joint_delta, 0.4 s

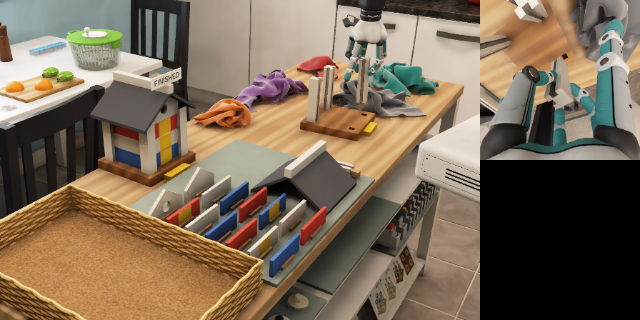R joints 22 36 85 -2 57 133, 623 -240 176, 1 -4 -100, -90 -44 1, 26, tips 0 -20 146, 94 -31 144, 12 17 146, -13 17 146, -100 -32 140. Torso joints 734. Base. Camera -343 1144 696, 66 -60 -45, -67 -74 1

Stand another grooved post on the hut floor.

R517522494494482546486t500510495i505498496m499493497r502492496l500500500 B500500500
